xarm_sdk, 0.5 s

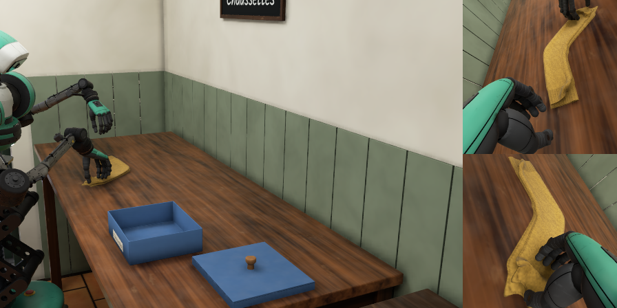R 409 3 24, 0 0 -100, 49 87 0, 48, tips 15 16 125, 21 78 126, 4 78 126, -13 78 122, -28 81 109. L 372 401 120, 0 1 -100, -68 73 1, 28, tips 15 -25 124, 21 -68 125, 4 -68 125, -12 -69 121, -28 -71 109. Base. Camera 753 -1989 661, 9 96 -27, 100 -9 1
right.set_servo_cartesian([409.3, 3.5, 24.2, -179.9, 0.3, 150.5])
right.set_gripper_position(424)
right.move_thumb(15.0, 15.5, 124.7)
right.move_index(21.0, 78.4, 125.6)
right.move_middle(3.8, 78.5, 125.6)
right.move_ring(-12.9, 78.4, 121.6)
right.move_little(-27.7, 80.6, 108.9)
left.set_servo_cartesian([372.4, 401.4, 119.7, 179.7, 0.2, -137.2])
left.set_gripper_position(248)
left.move_thumb(14.8, -25.4, 124.5)
left.move_index(21.0, -68.3, 125.2)
left.move_middle(4.0, -68.4, 125.0)
left.move_ring(-12.5, -68.7, 121.3)
left.move_little(-27.7, -71.2, 109.4)
base.move(0.0, 0.0, 0.0)

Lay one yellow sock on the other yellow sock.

right.set_servo_cartesian([409.6, 3.8, 12.4, -179.9, 0.2, 150.0])
right.set_gripper_position(416)
right.move_thumb(15.0, 17.3, 124.7)
right.move_index(21.0, 76.5, 125.5)
right.move_middle(3.9, 77.1, 125.2)
right.move_ring(-12.8, 77.0, 121.6)
right.move_little(-27.7, 78.9, 108.9)
left.move_thumb(14.7, -25.3, 124.5)
left.move_index(21.1, -68.5, 125.8)
left.move_little(-27.7, -70.8, 109.1)
base.move(0.0, 0.1, 0.0)
